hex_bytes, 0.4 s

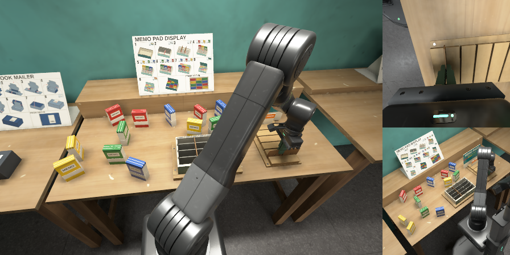R 396 634 505, 0 100 0, -11 0 99, 2. Base. Head -6 44. Camera 698, 0 70 72, 100 0 0

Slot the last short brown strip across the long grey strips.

7FF80275C8058057FFFFF800800800800800
